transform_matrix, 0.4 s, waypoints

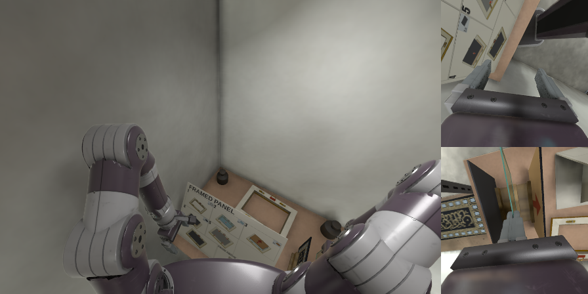R 156 -373 186, -24 11 -96, 51 86 -2, 1. L 248 171 200, -10 -15 -98, -97 24 6, 94. Base. Camera 25 0 908, 73 2 -69, 3 -100 0
right matrix: -0.828 0.507 -0.239 0.156 0.494 0.862 0.114 -0.373 0.264 -0.023 -0.964 0.186; gripper: 0.001
left matrix: -0.227 -0.969 -0.097 0.248 -0.959 0.239 -0.154 0.171 0.172 0.058 -0.983 0.200; gripper: 0.094
base: 0.000 0.000 0.000

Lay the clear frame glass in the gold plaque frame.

right matrix: -0.881 0.408 -0.242 0.174 0.406 0.912 0.060 -0.379 0.245 -0.045 -0.968 0.259; gripper: 0.000
left matrix: -0.227 -0.969 -0.095 0.247 -0.958 0.240 -0.155 0.172 0.173 0.056 -0.983 0.200
